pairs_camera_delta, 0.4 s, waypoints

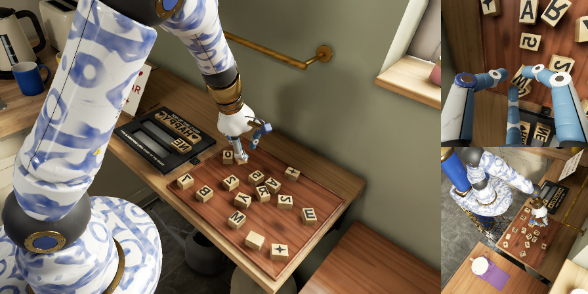R 63 4 807, 26 65 72, -91 41 -4, 27, tips 0 -20 144, 20 9 146, -21 10 146. Base. Camera 605, 4 -76 -65

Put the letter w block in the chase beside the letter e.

position x=-79 y=-36 z=+22 rotation rx=-2.0 ry=+17.8 rz=+18.8 grip=-15 thumb thumb_x=+0 thumb_y=+0 thumb_z=+0 index index_x=-7 index_y=-2 index_z=-3 middle middle_x=+7 middle_y=-1 middle_z=-2 | base forward=+1 left=+0 turn_left=+0.0
